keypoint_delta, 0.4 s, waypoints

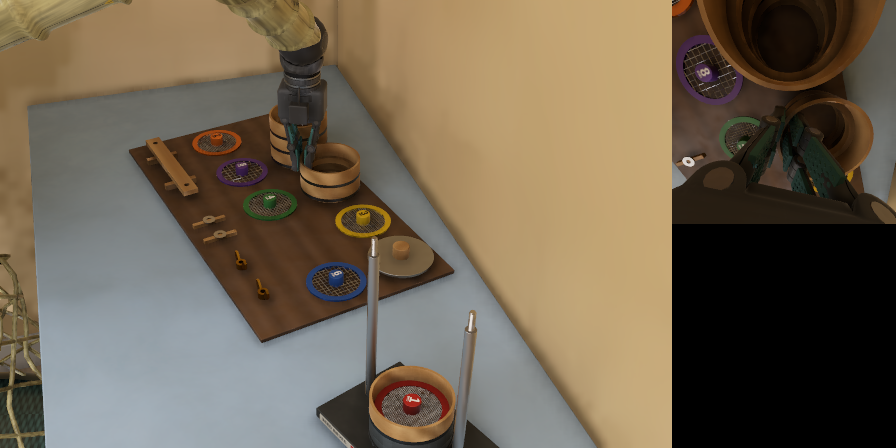R -61 868 1422, -1 100 0, 99 1 -14, 9. Base. Camera 942, 0 58 81, 100 0 0

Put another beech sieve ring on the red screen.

R500470484509500498491500502
